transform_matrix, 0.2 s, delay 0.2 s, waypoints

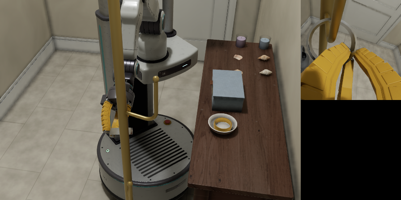R 493 -447 203, 65 -67 -37, -44 -72 54, 7. Camera 1238 -798 970, -65 44 -62, 56 83 -1
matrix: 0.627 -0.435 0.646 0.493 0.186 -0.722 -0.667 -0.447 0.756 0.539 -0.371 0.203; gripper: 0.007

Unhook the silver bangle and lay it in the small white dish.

matrix: 0.803 -0.233 0.549 0.484 0.162 -0.801 -0.577 -0.445 0.574 0.552 -0.605 0.225; gripper: 0.001
